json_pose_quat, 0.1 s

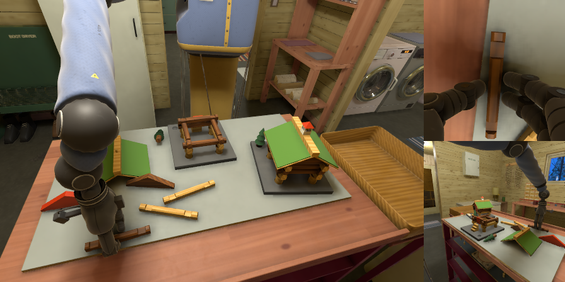R 1033 -242 43, -1 0 -100, -93 -36 1, 22, tips 0 -23 177, 15 22 178, -15 21 179. Base. Camera 1296 -7 617, -76 1 -65, -2 100 5
{"arm": {"position": [1.033, -0.242, 0.043], "rotation": [0.003, 0.824, -0.566, -0.001], "gripper": 0.022, "thumb": [0.000, -0.023, 0.177], "index": [0.015, 0.022, 0.178], "middle": [-0.015, 0.021, 0.179]}, "base": [0.000, 0.000, 0.000]}

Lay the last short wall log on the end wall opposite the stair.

{"arm": {"position": [1.032, -0.242, 0.038], "rotation": [0.002, 0.824, -0.566, 0.000], "gripper": 0.013, "thumb": [0.000, -0.018, 0.177], "index": [0.015, 0.016, 0.178], "middle": [-0.015, 0.016, 0.179]}}
